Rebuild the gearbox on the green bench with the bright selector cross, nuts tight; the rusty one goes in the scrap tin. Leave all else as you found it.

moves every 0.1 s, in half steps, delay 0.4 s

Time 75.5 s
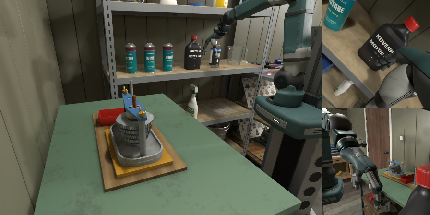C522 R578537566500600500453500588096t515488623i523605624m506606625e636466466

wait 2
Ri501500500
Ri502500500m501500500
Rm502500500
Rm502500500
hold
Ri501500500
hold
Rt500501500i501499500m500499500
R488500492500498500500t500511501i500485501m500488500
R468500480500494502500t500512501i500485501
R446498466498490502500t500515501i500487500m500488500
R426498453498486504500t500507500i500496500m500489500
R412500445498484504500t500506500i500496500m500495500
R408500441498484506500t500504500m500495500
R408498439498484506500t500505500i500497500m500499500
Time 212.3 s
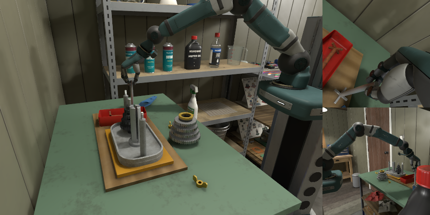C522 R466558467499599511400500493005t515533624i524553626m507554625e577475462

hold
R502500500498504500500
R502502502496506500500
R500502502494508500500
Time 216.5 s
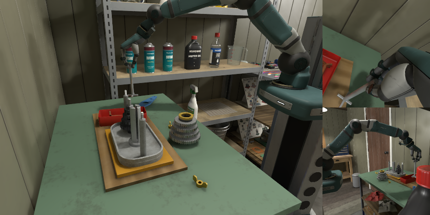C522 R466536466500600500400500507001t515537624i525555626m506552624e582470461

R517456404500484502500
R517466398500484502500
R517472396500484502500
R519476394500482502500
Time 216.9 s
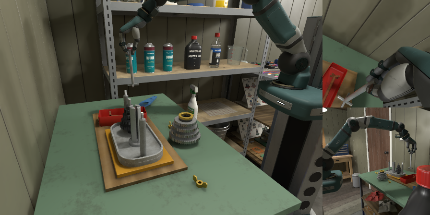C522 R469521452499600500400499499001t514538624i525555626m506552624e586465457

R519476394500482502500
R519476394498484502500
R519476396498484502500
R519476398500484502500
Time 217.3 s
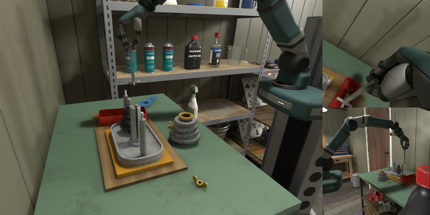C522 R473514430497600500401497486001t514538624i525555626m506552624e590463451

R519478402500484502500t503510497i497490496m500499500
R517484410498486502500
R515494420498488502500
R513516434500490502500
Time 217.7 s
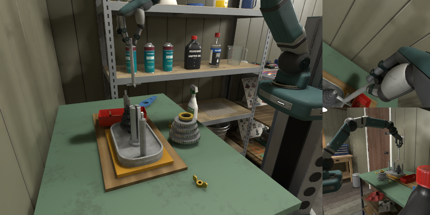C522 R477509408496600499404496473001t514538624i525555626m506552624e591463444

R508540452500492500500
R504548474500496500500
R502544490
R502526498
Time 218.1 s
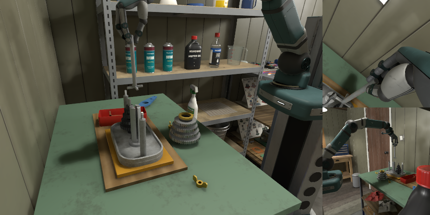C522 R480506390495600498407494464001t514537624i524555626m506552624e591465438

R502510500
R502502500
hold
hold
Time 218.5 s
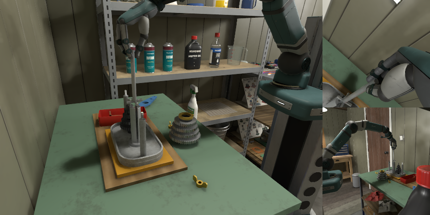C522 R481516385495600498408494461001t514537624i524555626m506552624e591465436

R500500504496504500500
R500502506494508502500
R500502506492508502500
R500502506492508500500i498489496m501500500
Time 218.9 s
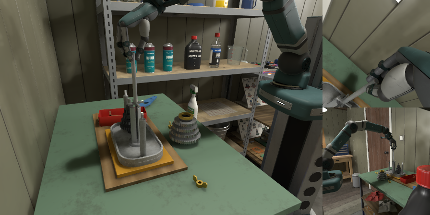C522 R481517385495600498408494461001t514537624i524555626m506552624e591465436

R500500504
hold
R500500500500500500500
hold
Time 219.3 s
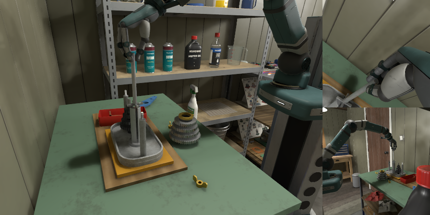C522 R481518386494600494406492466001t514537624i524555626m506552624e592464436

hold
R500498504496504500500
R498498508494508498500
R496498510492510498500t504511497i496490496
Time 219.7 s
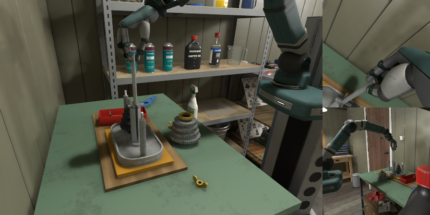C522 R481518386494600493406492468001t514537624i526554626m507553625e592464437

R496500510492510498500
hold
hold
R500498502500500500500
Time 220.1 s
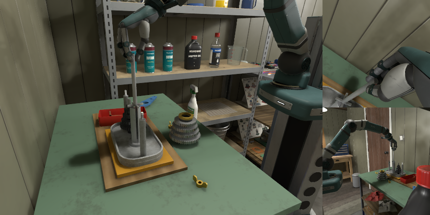C522 R481518387494599490404492472001t514537624i525554626m507553625e592464437

hold
hold
hold
R500500500
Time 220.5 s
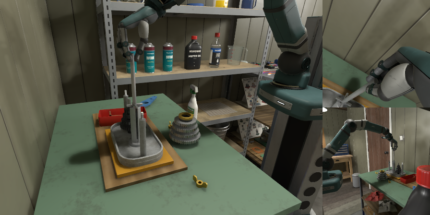C522 R480518388494599488403491476001t515537624i525555626m507553625e592463438

hold
R500502500
R500504500
R502508500
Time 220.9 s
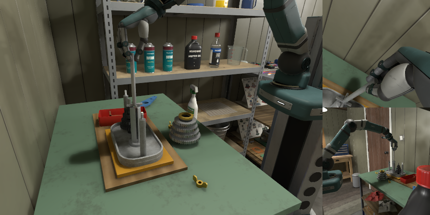C522 R480518388494599488403491476001t515537624i525555626m507553625e592463438

R502510500
R500510500
hold
hold
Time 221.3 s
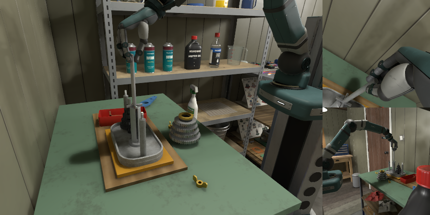C522 R480519388494599488403491476001t515537624i525555626m507553625e592464438

hold
R504512494
R506528488500498500500t505511496
R506542488
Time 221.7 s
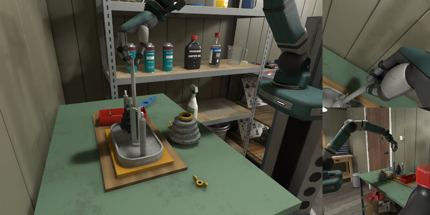C522 R480521388494599488403491476001t515537624i525555626m507553625e592464438

R504548492m500500501
R502562496
R500572498
R500574498500500500500
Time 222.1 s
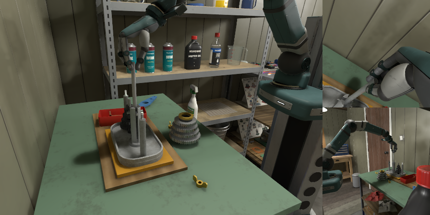C522 R481525387495599488404491475001t515537624i525555626m507553624e592464437

R502568498
R502550500
R500530500
R500512500
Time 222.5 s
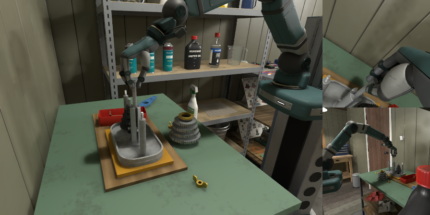C522 R481539386495599487404492474001t516537624i525555626m506553625e590466436

hold
hold
hold
R502504500t502505499i498494498
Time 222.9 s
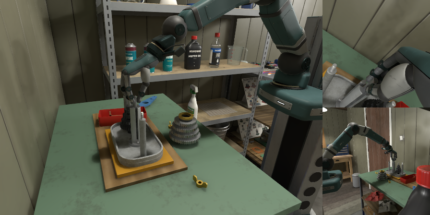C522 R481548386494599487404491474001t516538624i525555626m506553625e587468435

Rt500500501i500499500
Rt500498500i500502500m500502500
R500500500t500496500i500504500m500505500
R500480500t500489499i500511500m500513500
R500454500t500478500i500526499m500523500
R506438502502496502500t500475500i499525498m500524500
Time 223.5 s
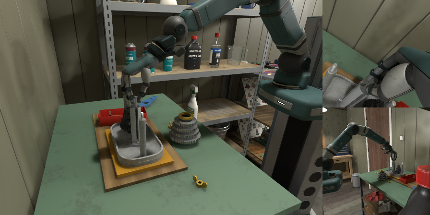C522 R481548386494599487404491474002t516537624i525556627m506553625e587468435

R514440506504494504500t500482500m500520500
R526466510508490506500t500491500i499507499m500510500
R534496514512484508500i499502500
R538512516514482508500
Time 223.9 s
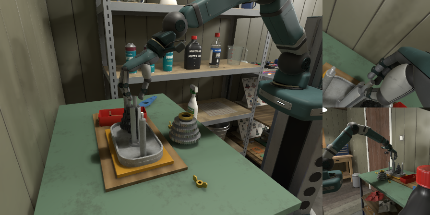C522 R481544386495599487404491474025t515527624i525568627m507566625e589467435

R542518518514482508500i500499500
R544520518514482510500
R544520518516482510500
R544520518516482510500
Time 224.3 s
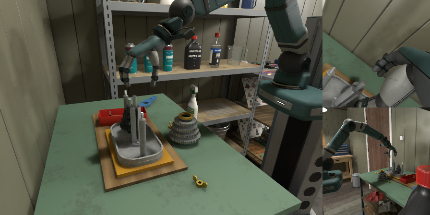C522 R486537388491599493407489466061t515509624i524585625m507584625e595462438

R544520518516482510500
R544520520516482510500
R542518520516482510500
R544520518516482510500
